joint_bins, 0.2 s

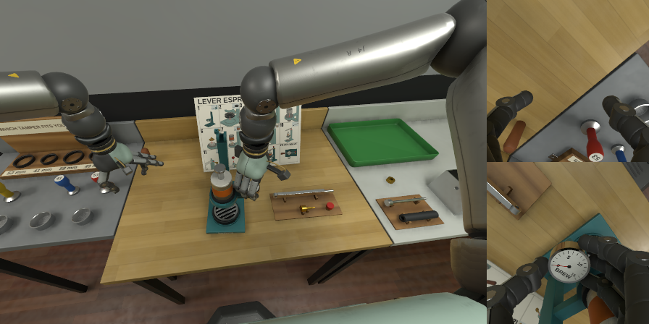R joints 117 23 -113 115 -69 17 41, 455 -78 174, -1 0 -100, -76 65 1, 40, tips 0 -28 145, 23 20 145, 0 29 147, -23 20 146. L joints 120 44 -130 101 -67 15 93, 547 304 147, 3 1 -100, -64 77 -1, 74, tips 0 47 145, 23 -102 129, 0 -45 146, -23 -101 131. Torso joints 777. Base. Camera 135 -9 642, 66 -9 -74, -13 -99 0

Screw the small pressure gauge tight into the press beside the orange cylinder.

128 127 128 127 128 128 129 78 128 125 128 128 126 128 128 130 129 128 128 128 128 128 128 128 128 128 128 151 128 128 128 128 128 128 128 128 128 128 128 128 128 128 128 128
